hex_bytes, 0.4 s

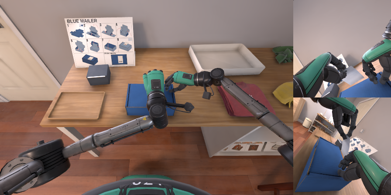R 116 487 431, -41 90 15, -84 -43 33, 4, tips 15 38 124, 21 57 125, 4 57 126, -13 57 121, -28 59 110. L 39 390 405, -6 67 74, 3 74 -67, 0, tips 15 -38 124, 24 -49 125, 7 -49 125, -10 -43 56, -22 -42 51. Base. Head 0 49. Camera 584, 0 79 62, 100 0 0

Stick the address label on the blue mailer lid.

800800800800800800CF58008008008008008008008008008008008008008008008048E591A800800800FF1800800800800800800800800800800800800800800800800800800800800
